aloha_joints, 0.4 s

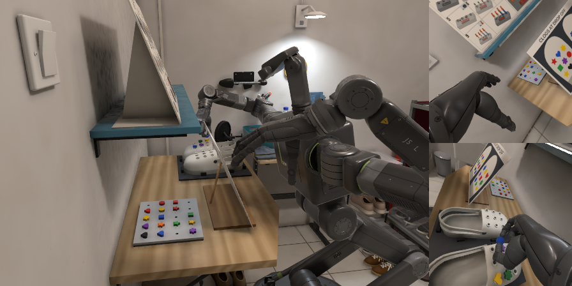R joints 97 103 -65 108 132 -85 -41, 340 -411 132, -12 14 -98, 57 82 5, 7, tips 18 30 107, 18 61 108, 7 44 67, -10 41 59, -22 41 54. L joints 96 104 -34 120 122 -76 -2, 352 362 280, 24 -14 -96, -83 48 -28, 96, tips 15 12 123, 21 -106 124, 4 -106 125, -13 -107 122, -28 -104 102. Torso joints 131. Base. Camera 569 913 514, -19 -94 -29, -98 20 -1
[1.680, 1.810, -0.596, 2.088, 2.132, -1.325, -0.029, 1.00, 0.015, 0.012, 0.123, 0.021, -0.106, 0.124, 0.004, -0.106, 0.125, -0.013, -0.107, 0.122, -0.028, -0.104, 0.102, 1.693, 1.794, -1.136, 1.890, 2.310, -1.480, -0.723, 0.07, 0.018, 0.030, 0.107, 0.018, 0.061, 0.108, 0.007, 0.044, 0.067, -0.010, 0.041, 0.059, -0.022, 0.041, 0.054, 0.131, 0.000, 0.000, 0.000]

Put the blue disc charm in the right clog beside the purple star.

[1.680, 1.810, -0.596, 2.088, 2.132, -1.326, -0.029, 1.00, 0.015, 0.012, 0.123, 0.021, -0.106, 0.124, 0.004, -0.106, 0.125, -0.013, -0.107, 0.122, -0.028, -0.104, 0.102, 1.681, 1.793, -1.143, 1.862, 2.315, -1.531, -0.756, 0.04, 0.017, 0.031, 0.106, 0.018, 0.058, 0.106, 0.007, 0.044, 0.067, -0.010, 0.041, 0.060, -0.021, 0.041, 0.054, 0.131, 0.000, 0.000, 0.000]
